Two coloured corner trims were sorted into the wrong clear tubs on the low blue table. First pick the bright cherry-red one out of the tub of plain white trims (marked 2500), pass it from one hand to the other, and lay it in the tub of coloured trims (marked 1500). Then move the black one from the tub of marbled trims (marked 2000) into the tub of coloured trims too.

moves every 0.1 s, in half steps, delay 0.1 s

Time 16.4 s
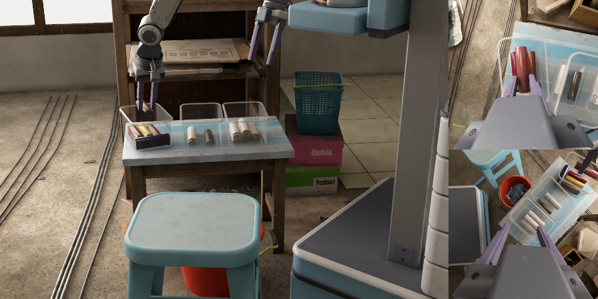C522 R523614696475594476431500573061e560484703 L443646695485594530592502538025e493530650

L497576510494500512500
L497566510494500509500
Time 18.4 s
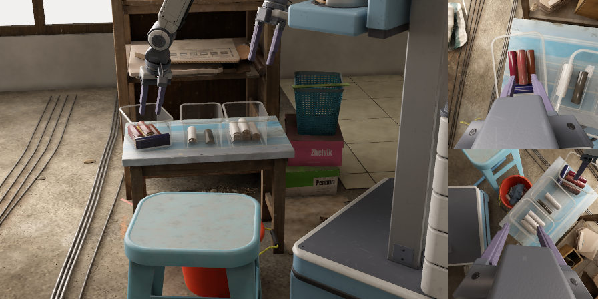C522 R523614696475594476431500573061e560484703 L446648696479594527593510536034e495532653

L605472494502520493500
L611486495502522493500
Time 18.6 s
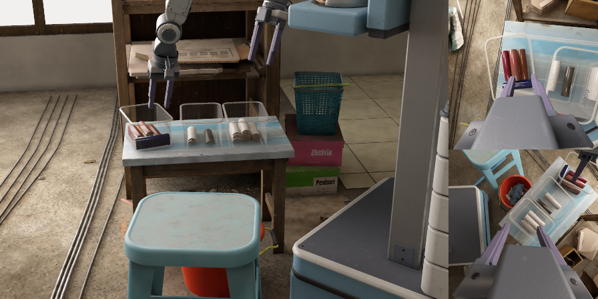C522 R523614696475594476431500573061e560484703 L454644696482594529594508532034e496524654

L611496495502522493500
L619498496502522493500
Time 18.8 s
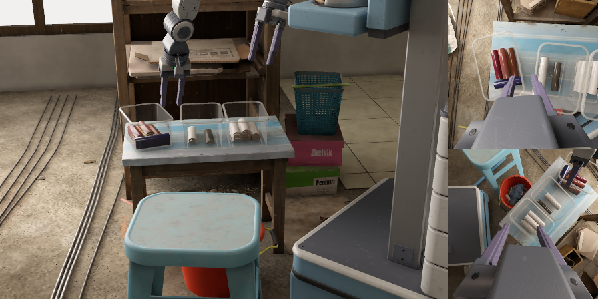C522 R523614696475594476431500573061e560484703 L462644696486594530596506527034e498519655

L625500497504524492500
L613500498504522492500
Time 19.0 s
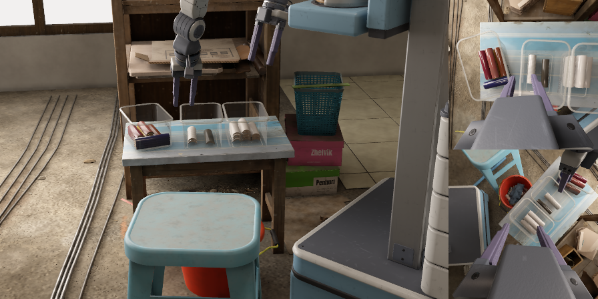C522 R523614696475594476431500573061e560484703 L472643696490594532598504521034e500516657

L590500498502518493500
L559500499502512496500
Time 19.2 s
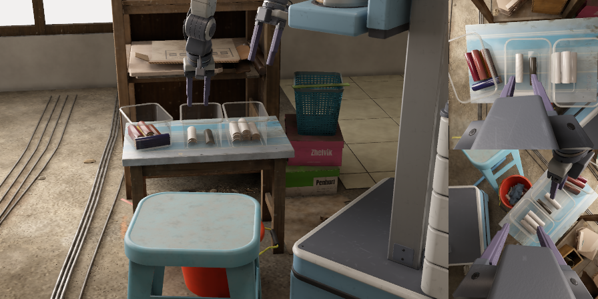C522 R523614696475594476431500573061e560484703 L479643696493594533599502516034e502514659

L532498499
L514500499
